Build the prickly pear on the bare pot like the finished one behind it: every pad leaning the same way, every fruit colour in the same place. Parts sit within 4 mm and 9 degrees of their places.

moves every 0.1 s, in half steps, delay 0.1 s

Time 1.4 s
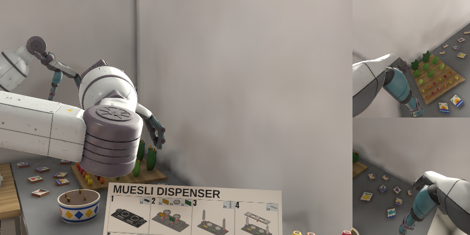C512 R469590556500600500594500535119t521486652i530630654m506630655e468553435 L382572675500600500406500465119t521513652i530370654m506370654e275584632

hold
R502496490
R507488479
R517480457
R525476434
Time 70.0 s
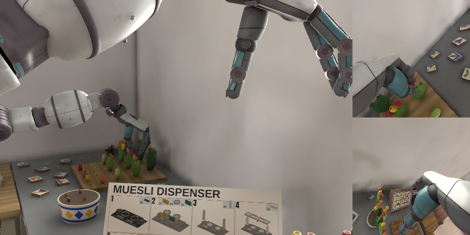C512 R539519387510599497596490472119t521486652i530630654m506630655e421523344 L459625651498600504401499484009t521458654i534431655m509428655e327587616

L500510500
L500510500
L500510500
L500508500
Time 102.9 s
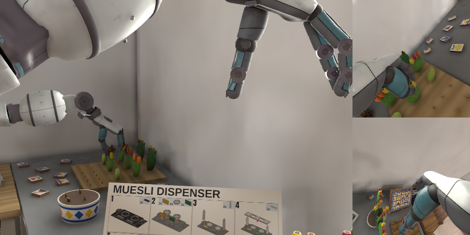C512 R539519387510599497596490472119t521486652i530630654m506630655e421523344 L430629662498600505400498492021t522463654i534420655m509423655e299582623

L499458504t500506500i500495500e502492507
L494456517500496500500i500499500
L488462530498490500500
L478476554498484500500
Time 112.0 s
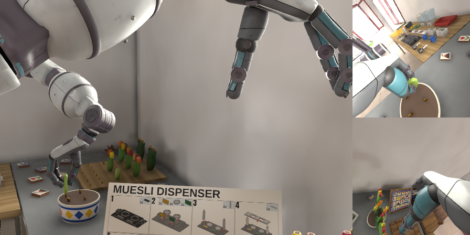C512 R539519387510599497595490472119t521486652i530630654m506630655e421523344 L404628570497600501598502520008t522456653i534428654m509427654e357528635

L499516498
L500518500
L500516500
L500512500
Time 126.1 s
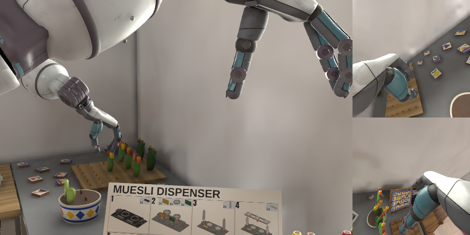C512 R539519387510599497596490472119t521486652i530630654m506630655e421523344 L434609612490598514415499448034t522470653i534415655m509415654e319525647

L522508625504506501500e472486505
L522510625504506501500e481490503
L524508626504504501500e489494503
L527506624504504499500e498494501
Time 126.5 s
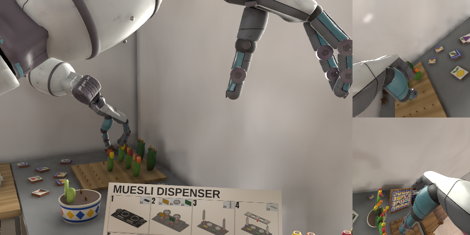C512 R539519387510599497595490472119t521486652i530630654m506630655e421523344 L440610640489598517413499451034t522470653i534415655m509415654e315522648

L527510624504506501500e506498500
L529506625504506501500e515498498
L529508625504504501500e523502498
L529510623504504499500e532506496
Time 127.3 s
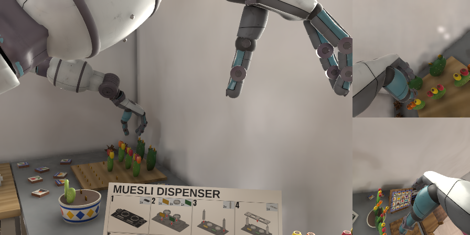C512 R539519387510599497596490472119t521486652i530630654m506630655e421523344 L452615693488597523409499458034t522470653i534415655m509415654e329524646

L525512582504504499500e551516484
L516520553e541518485
L507522529e527516490
L505512514
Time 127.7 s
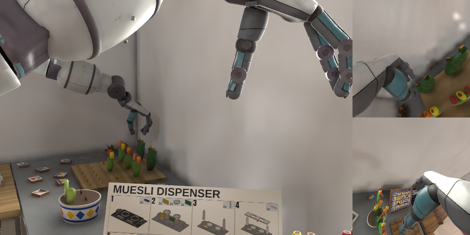C512 R539519387510599497596490472119t521486652i530630654m506630655e421523344 L456618707488596524409499459034t522470653i534415655m509415654e338527643

L503508505
hold
hold
hold
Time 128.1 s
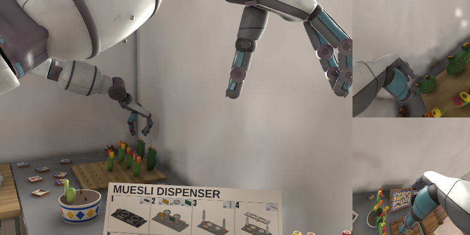C512 R539519387510599497596490472119t521486652i530630654m506630655e421523344 L456619707489596525409500459034t522470653i534415655m509415654e339528642

hold
hold
L499522504500502502500t500495500i500505500m500503500
L499546506t500493500i500506500m500505500
L501566504i500506500
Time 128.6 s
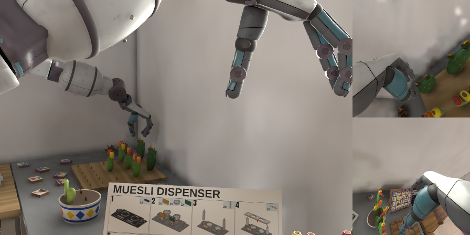C512 R539519386510599497595490472119t521486652i530630654m506630655e421523344 L456624708488596525408499460028t522466654i534418655m509417654e341530641

L503570503t500495500i500506500m500505500
L502568500t499495500i500506500m500505500
L500556498i500506500m500505500
L500538500t500495500i500507500m500505500
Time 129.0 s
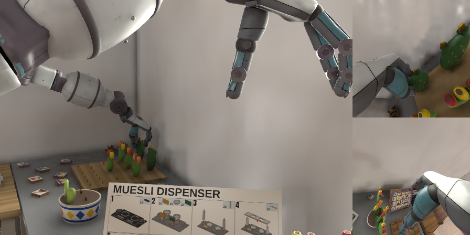C512 R539519387510599497596490472119t521486652i530630654m506630655e421523344 L456638708488596524408499460016t521460654i534425655m509423654e346538637

L498524500t500499500i500501500m500505500e512508493
L498512501i499501499m500505500
L500504500t501495498i499506498m500501499
Lt501490497i499508498m499502498
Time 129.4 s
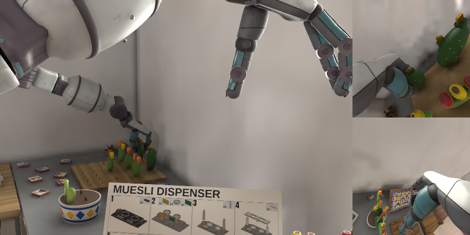C512 R539519386510599497595490472119t521486652i530630654m506630655e421523344 L456641708488596525408499460014t521460654i534426655m510427655e348539636

Lt502485496i499509498m499503498
Lm499505498
Li498509497
L498498500t501488496
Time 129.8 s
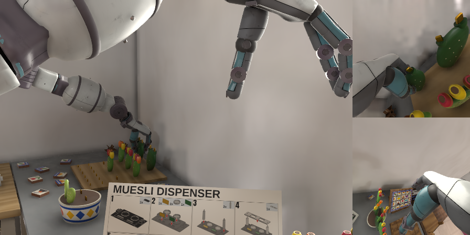C512 R539519387510599497596490472119t521486652i530630654m506630655e421523344 L456641708488596525408499460012t521458653i535426656m509426654e348539636

L500486500
L500468500
L496444491500508500500
L489430479500516500500
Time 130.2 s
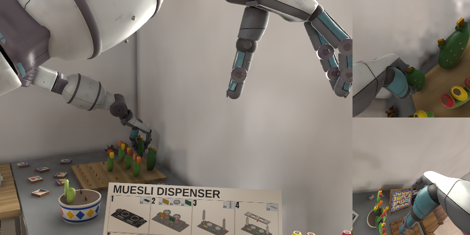C512 R539519387510599497596490472119t521486652i530630654m506630655e421523344 L456635707488596525408499462012t520459653i534427655m509426654e344536639

L484422455500532500500
L481418436500548502500e418450533
L477426428498554501500e419456527
L478436424496556499500e429468521
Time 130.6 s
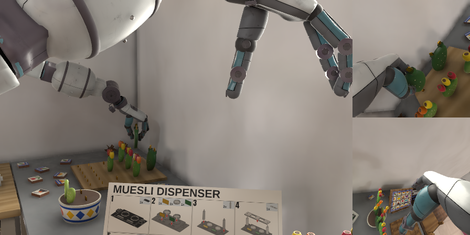C512 R539519387510599497596490472119t521486652i530630654m506630655e421523344 L452618696496596529400499491012t520459653i534427655m509426654e327526646

L478446424496556501500
L478450422498556501500
L479452420498558501500
L476458416496562501500
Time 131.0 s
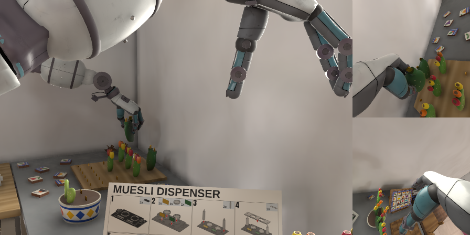C512 R539519387510599497596490472119t521486652i530630654m506630655e421523344 L448607679508596528405498533012t520459653i534427655m509426654e315522648

L475460409496564501500
L474466405498566501500
L475472401498566501500e489496501
L476480399498566501500e500496500
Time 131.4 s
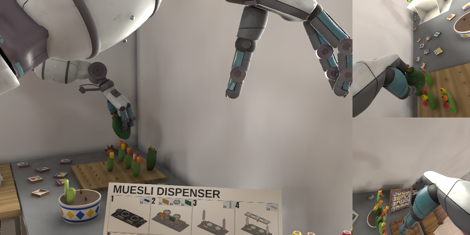C512 R539519387510599497595490472119t521486652i530630654m506630655e421523344 L442600659519596521431498572012t520459653i534427655m509426654e309522649

L474490397497566503500e508502500
L475496395497566503500e515508498
L473510392497568503500e521512497
L473510392498568501500e528512497
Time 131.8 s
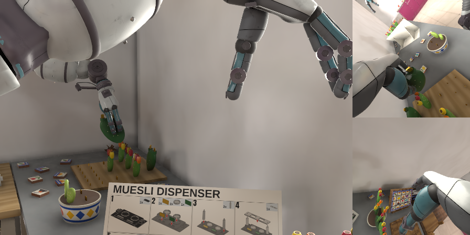C512 R539519387510599497595490472119t521486652i530630654m506630655e421523344 L436598637526596510473498596012t520459653i534427655m509426654e311522648

L469520391497566503500e532516496
L469522391499566504500e538516495
L469522393499566504500e543516492
L466524395499566504500e546518491
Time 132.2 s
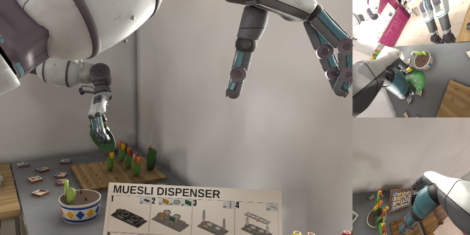C512 R539519387510599497596490472119t521486652i530630654m506630655e421523344 L429603613526596497522498598012t520459653i534427655m509426654e317525647

L465524399499566504500e548518489
L463528400499568504500e552520488
L464530404500566502500e555522487
L467534409500562502500e555522485
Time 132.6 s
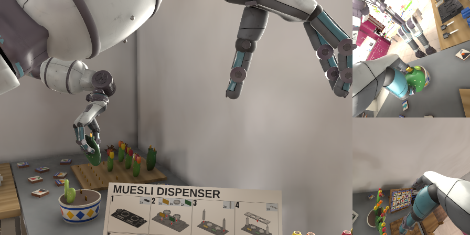C512 R539519387510599497595490472119t521486652i530630654m506630655e421523344 L421608592521597485565498576012t520459653i534427655m509426654e327529645

L470538420499554504500
L475538436501544504500
L483538461501528502500
L490532481500514500500t503487497
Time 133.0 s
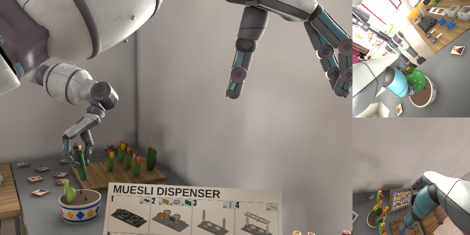C512 R539519386510599497595490472119t521486652i530630654m506630655e421523344 L415616578514597480586499551012t520459653i534427655m509426654e336534642

L496520493
L499508498500502500500
L500502500
hold
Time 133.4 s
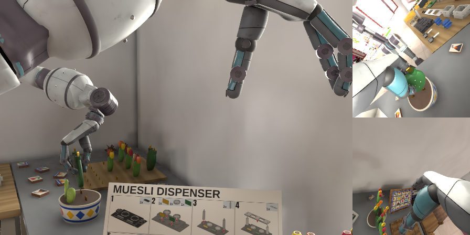C512 R539519387510599497595490472119t521486652i530630654m506630655e421523344 L414619578513597479587499549012t521459653i534427655m509426654e336535641

hold
hold
hold
L501506504499498504500
L502512509500496506500
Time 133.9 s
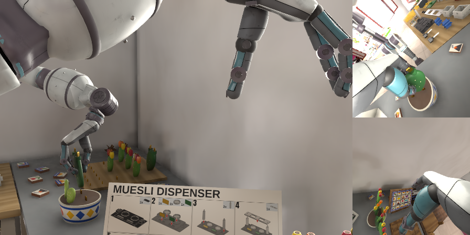C512 R539519387510599497596490472119t521486652i530630654m506630655e421523344 L414619578513597479587499549012t521459653i534427655m509426654e337536641

L502512507501496504500
L501508502
L499508496
L500512494
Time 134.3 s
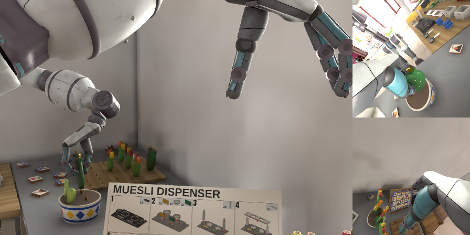C512 R539519387510599497596490472119t521486652i530630654m506630655e421523344 L415622579511597480586501551012t521459653i534427655m509426654e337537641

L499514498
L500516502
L501514502
L502512500
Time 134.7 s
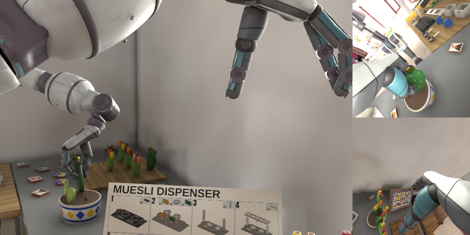C512 R539519387510599497596490472119t521486652i530630654m506630655e421523344 L414625578511597480586501551012t521459653i534427655m509426654e338539640

L500506500
hold
hold
hold
